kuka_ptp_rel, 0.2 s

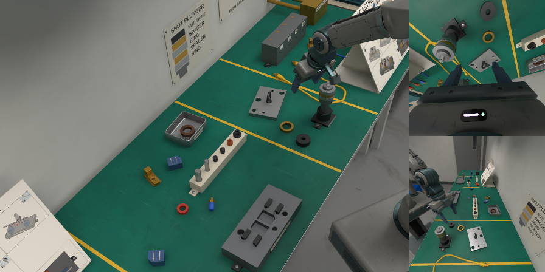R joints 0 16 7 113 -4 31 4, 570 54 181, 34 4 -94, -9 100 0, 72. Torso joints 477. Base. Camera -353 720 1117, 66 -23 -72, -40 -91 -8

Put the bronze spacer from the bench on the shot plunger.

PTP_REL {A1 -2.33, A2 2.96, A3 1.04, A4 -0.85, A5 -1.12, A6 -1.53, A7 0.49}
